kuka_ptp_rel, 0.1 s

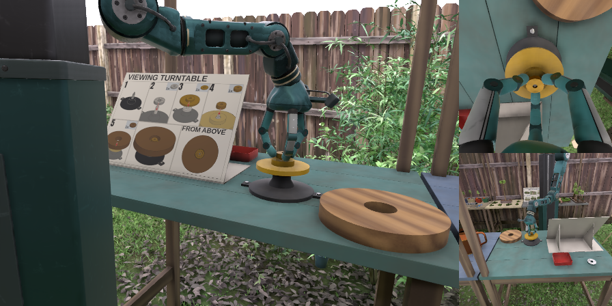R joints 73 12 80 10 -56 163, 217 -409 94, -2 3 -100, -50 86 4, 29, tips 0 -23 153, 19 11 153, -21 12 153. Torso joints 843. Base. Camera -452 -240 239, 97 -7 -22, -6 -100 3

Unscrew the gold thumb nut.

PTP_REL {A1 0.86, A2 0.30, A3 -0.29, A4 4.05, A5 -1.38, A6 -6.75}
GRIP(11.8)
SET_thumb({thumb_x 0.0, thumb_y 1.9, thumb_z -3.6})
SET_index({index_x -5.9, index_y -3.7, index_z -4.0})
SET_middle({middle_x 5.7, middle_y -4.0, middle_z -4.5})
